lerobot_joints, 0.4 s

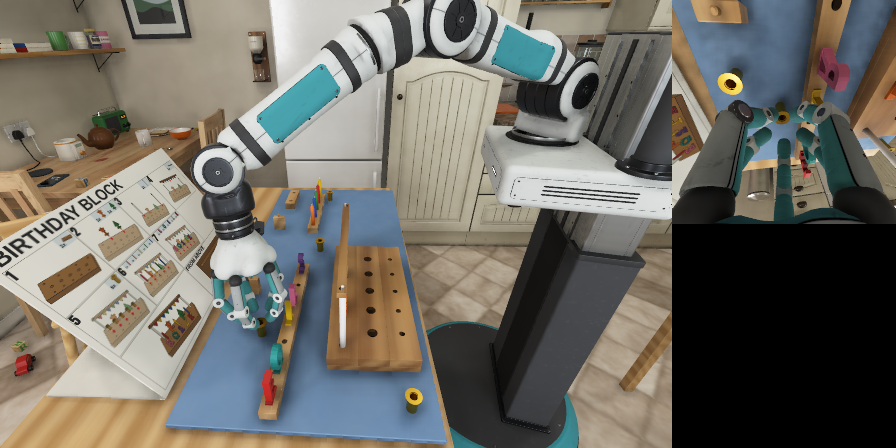R joints -40 64 58 14 61 -106, 557 486 66, -16 14 -98, -74 64 21, 33, tips 0 -24 146, 23 -8 147, 14 20 147, -14 20 147, -23 -8 147. Torso joints 766. Base. Camera 311 825 473, 25 -83 -51, -96 -27 -2
{"j1.pos": -40.0, "j2.pos": 63.8, "j3.pos": 57.8, "j4.pos": 13.7, "j5.pos": 60.9, "j6.pos": -106.3, "grip.pos": 21, "thumb_x.pos": 0.0, "thumb_y.pos": -24.3, "thumb_z.pos": 146.5, "index_x.pos": 23.0, "index_y.pos": -7.5, "index_z.pos": 146.7, "middle_x.pos": 14.2, "middle_y.pos": 19.8, "middle_z.pos": 146.7, "ring_x.pos": -14.3, "ring_y.pos": 19.9, "ring_z.pos": 146.6, "little_x.pos": -23.1, "little_y.pos": -7.7, "little_z.pos": 146.7, "t1.pos": 765.6, "forward.pos": 0.0, "left.pos": 0.0, "turn_left.pos": 0.0}

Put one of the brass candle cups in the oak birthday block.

{"j1.pos": -40.0, "j2.pos": 65.5, "j3.pos": 57.3, "j4.pos": 13.8, "j5.pos": 59.7, "j6.pos": -106.5, "grip.pos": 21, "thumb_x.pos": 0.0, "thumb_y.pos": -24.4, "thumb_z.pos": 145.8, "index_x.pos": 23.4, "index_y.pos": -7.7, "index_z.pos": 146.8, "middle_x.pos": 14.4, "middle_y.pos": 20.2, "middle_z.pos": 146.8, "ring_x.pos": -14.4, "ring_y.pos": 20.2, "ring_z.pos": 146.8, "little_x.pos": -23.4, "little_y.pos": -8.0, "little_z.pos": 146.8, "t1.pos": 765.5, "forward.pos": 0.0, "left.pos": 0.0, "turn_left.pos": 0.0}
